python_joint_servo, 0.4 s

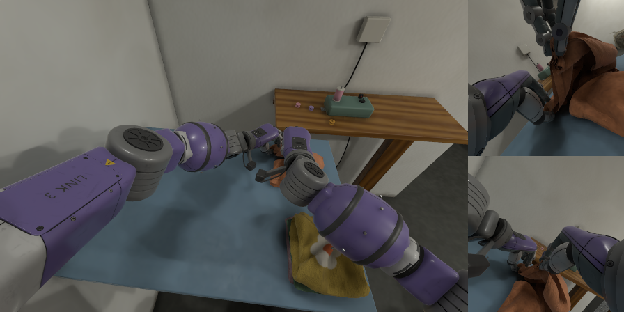R joints 54 28 -55 105 -22 -65 69, 592 -82 116, 57 -2 -82, 82 -4 57, 0, tips 15 38 125, 21 51 126, 3 50 127, -13 47 122. L joints 90 5 -116 36 58 17 35, 680 -61 25, 37 -38 -85, -60 60 -53, 19, tips 16 -27 124, 21 -60 126, 4 -62 126, -13 -63 122. Torso joints 459. Base. Head 8 48. Camera 152 11 544, 66 9 -74, 14 -99 0
right.servo_j([0.946, 0.487, -0.962, 1.833, -0.391, -1.127, 1.210])
right.gripper.move(0.000)
right.move_thumb(0.015, 0.038, 0.125)
right.move_index(0.021, 0.051, 0.126)
right.move_middle(0.003, 0.050, 0.127)
right.move_ring(-0.013, 0.047, 0.122)
left.servo_j([1.575, 0.092, -2.022, 0.637, 1.020, 0.291, 0.609])
left.gripper.move(0.019)
left.move_thumb(0.016, -0.027, 0.124)
left.move_index(0.021, -0.060, 0.126)
left.move_middle(0.004, -0.062, 0.126)
left.move_ring(-0.013, -0.063, 0.122)
torso.move(0.459)
base.move(0.000, 0.000, 0.000)
head.move(0.139, 0.836)

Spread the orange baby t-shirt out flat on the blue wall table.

right.move_thumb(0.022, 0.084, 0.098)
right.move_index(0.018, 0.023, 0.110)
right.move_middle(0.006, 0.034, 0.117)
right.move_ring(-0.013, 0.048, 0.122)
left.servo_j([1.570, 0.105, -2.006, 0.654, 1.023, 0.286, 0.587])
left.gripper.move(0.003)
left.move_thumb(0.015, -0.034, 0.124)
left.move_index(0.021, -0.049, 0.125)
left.move_middle(0.004, -0.053, 0.126)
left.move_ring(-0.013, -0.055, 0.122)
